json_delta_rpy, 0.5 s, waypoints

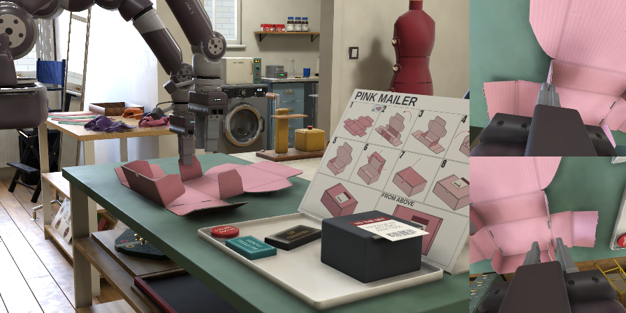R 482 -174 135, -4 0 -100, 10 -100 0, 35. L 512 32 61, 2 0 -100, 8 -100 0, 2. Base. Camera -55 -1428 357, 43 88 -18, 90 -44 0

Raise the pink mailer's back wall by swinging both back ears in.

{"right": {"position": {"x": 31.1, "y": -5.6, "z": -33.6}, "rotation": {"roll": -1.4, "pitch": 4.3, "yaw": -0.5}}, "left": {"position": {"x": -19.8, "y": -3.2, "z": 1.6}, "rotation": {"roll": 1.7, "pitch": -19.5, "yaw": -0.5}, "grip": 0.00}, "base": {"forward": 0.2, "left": 0.1, "turn_left": 0.0}}
